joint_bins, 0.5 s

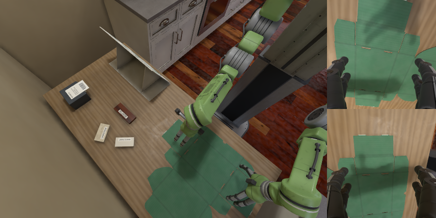R joints -6 5 50 48 54 -140 -120, 533 -150 947, -11 0 -99, -99 0 11, 126, tips 18 -74 147, 18 74 147, -18 74 147, -18 -74 147. L joints -1 3 46 52 51 -122 -127, 559 156 924, 4 -15 -99, 99 16 2, 126, tips 18 74 147, 18 -74 147, -18 -74 147, -18 74 147. Torso joints 814. Base. Camera 767 -116 1625, -31 -27 -91, -69 73 2

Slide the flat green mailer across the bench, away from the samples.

128 128 128 128 128 128 128 255 128 128 128 128 128 128 128 128 128 128 128 128 135 132 142 114 134 80 120 255 128 128 128 128 128 128 128 128 128 128 128 128 128 128 128 128
